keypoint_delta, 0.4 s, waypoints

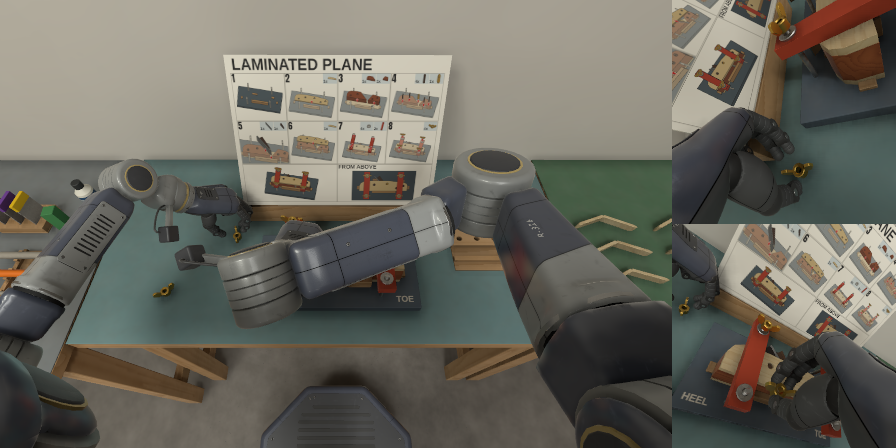R -63 503 237, 1 100 0, 19 -1 98, 9, tips 16 35 124, 24 60 125, 6 59 125, -10 43 56, -22 42 51. L -230 624 386, 0 100 0, -89 0 -45, 30, tips 15 -24 124, 24 -69 125, 6 -70 125, -10 -40 66, -22 -39 60. Base. Head 0 57. Camera 666, 0 84 54, 100 0 0

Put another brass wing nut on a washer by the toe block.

R481515499499499509497499491t501516494i498490496m500492497r500500500l501499501 L501500500495499498503499502t500500500i500500500m500500500r500501500l500500500 B500500500
